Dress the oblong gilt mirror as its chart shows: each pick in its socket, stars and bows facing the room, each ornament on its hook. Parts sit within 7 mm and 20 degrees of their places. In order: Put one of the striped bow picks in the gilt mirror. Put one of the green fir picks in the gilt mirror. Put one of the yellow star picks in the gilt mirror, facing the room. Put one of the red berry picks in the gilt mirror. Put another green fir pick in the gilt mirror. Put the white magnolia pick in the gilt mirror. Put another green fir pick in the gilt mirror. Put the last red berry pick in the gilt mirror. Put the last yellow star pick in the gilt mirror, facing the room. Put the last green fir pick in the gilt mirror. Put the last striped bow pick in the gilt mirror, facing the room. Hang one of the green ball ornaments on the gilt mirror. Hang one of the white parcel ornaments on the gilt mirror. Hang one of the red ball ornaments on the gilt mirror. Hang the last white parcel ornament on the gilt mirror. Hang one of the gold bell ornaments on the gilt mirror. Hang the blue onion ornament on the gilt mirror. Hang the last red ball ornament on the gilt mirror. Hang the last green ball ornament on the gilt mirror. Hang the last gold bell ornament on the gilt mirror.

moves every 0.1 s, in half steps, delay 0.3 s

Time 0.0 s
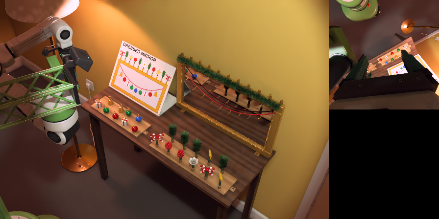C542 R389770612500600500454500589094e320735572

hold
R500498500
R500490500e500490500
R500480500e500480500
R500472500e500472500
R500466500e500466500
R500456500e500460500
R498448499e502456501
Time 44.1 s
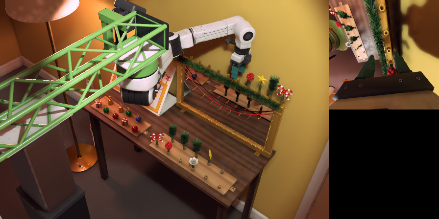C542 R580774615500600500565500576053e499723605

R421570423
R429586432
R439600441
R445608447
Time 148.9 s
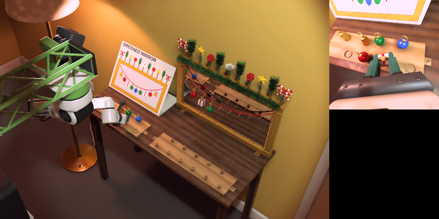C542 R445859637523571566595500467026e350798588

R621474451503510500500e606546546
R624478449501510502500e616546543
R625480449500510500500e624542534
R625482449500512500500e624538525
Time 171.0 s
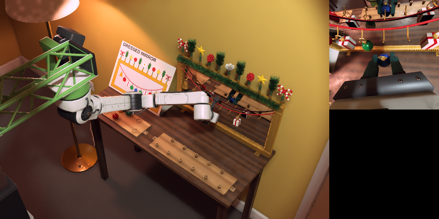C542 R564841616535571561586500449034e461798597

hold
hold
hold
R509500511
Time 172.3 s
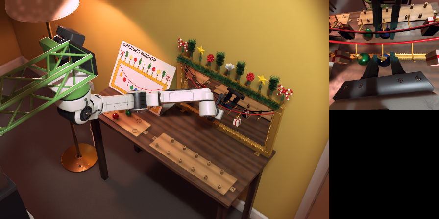C542 R570844623536571561586500449034e465796596

R500500500500500500510
R500500500500500500509
hold
hold
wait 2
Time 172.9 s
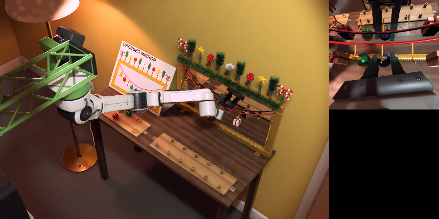C542 R570844623536571561586500449045e465796596

R492484488
R479460466
R459446456
R438450461
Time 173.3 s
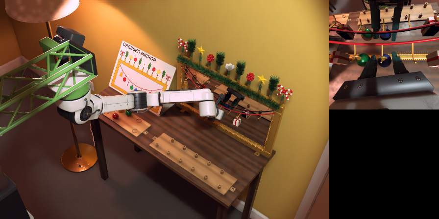C542 R569842621536571561586500449043e465796596

R412468480500502500500
R388494501498506501500
R374510519498508501500
R372518526501508502500
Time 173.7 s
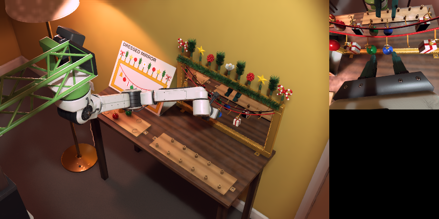C542 R554833615538570560585500447043e454799602

R372520528501508502500
R372520528498508501500
R370520527498508501500
R370518527500508500500
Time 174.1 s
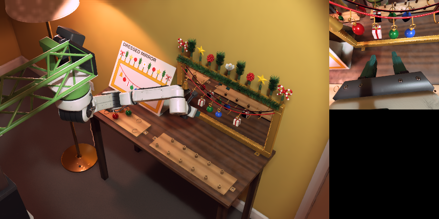C542 R530836619541570558582500443043e426807608

R370520527500508500500
R372520528498508501500
R372520528498508501500
R370518527498508501500e357464459
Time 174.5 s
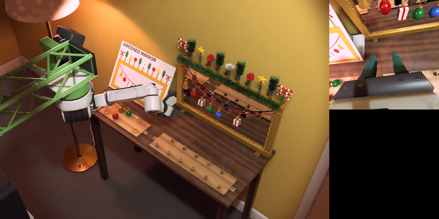C542 R499841626545570555578500437043e394809606

R370518527498508501500e362454453
R372520528498508501500e370440450
R372520528500508500500
R372518528500508500500
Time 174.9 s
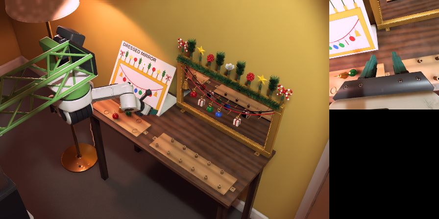C542 R475844631547571553574500433043e364802598

R370518527500508500500e410406453
R372520526498508501500e425398462
R379530525498508501500e447402475
R390546526500506500500
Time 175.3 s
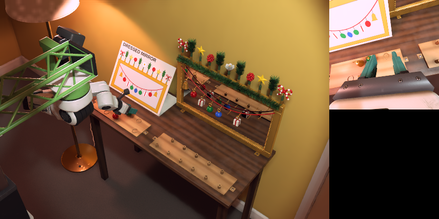C542 R444849637551571550570500428043e341784587

R416556519500504500500
R452558509
R483544504
R497522500
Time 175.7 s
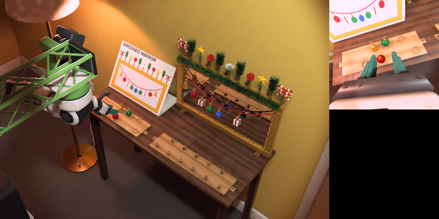C542 R425857642552571547567500426043e333768584

R500504500500500500500
hold
hold
R512514508500498500509
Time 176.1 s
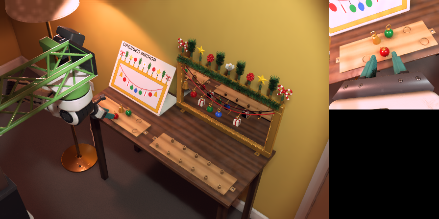C542 R422863642553571547567500425043e334770585

R524528519
R530534522500498500500
R525530520e522540513
R520528517
R517524514
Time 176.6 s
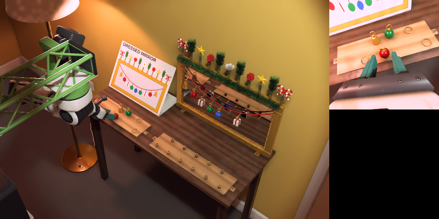C542 R426867645552571548567500426043e337776587

R511512509
hold
hold
hold
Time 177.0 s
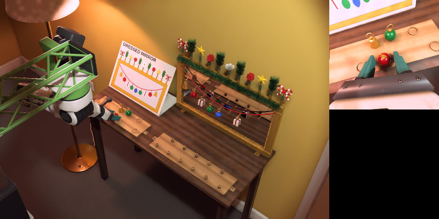C542 R430873648552571548568500426052e341781590

R500500500500500500475
hold
hold
hold
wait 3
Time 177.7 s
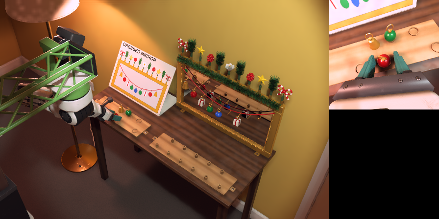C542 R430873649552571548568500426051e341781590

hold
R500480500
R500446500
R505418496
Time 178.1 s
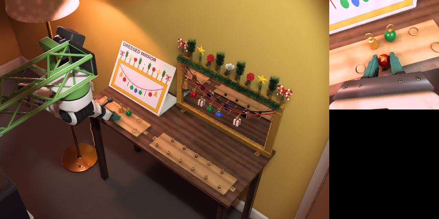C542 R430873649552571548568500426033e341781590

R519406489e481456493
R546416474500498500500e488496486
R575436459500496500500e505544488
R596456446500494500500e527582495
